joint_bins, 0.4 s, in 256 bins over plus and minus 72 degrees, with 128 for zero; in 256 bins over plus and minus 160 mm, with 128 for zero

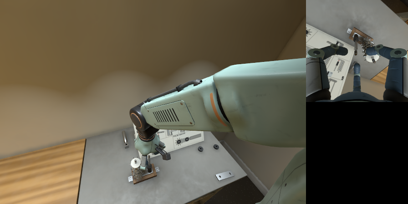R joints -24 -4 128 -4 49 -64, 293 130 1038, 0 0 -100, 1 100 0, 48, tips 0 -32 132, 27 16 133, -27 16 133. Torso joints 273. Base. Camera 54 184 1534, 74 -24 -63, -30 -95 0

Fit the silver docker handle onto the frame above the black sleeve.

122 145 107 126 133 142 87 128 128 128 128 128 128 128 128 128 128 128 128 128
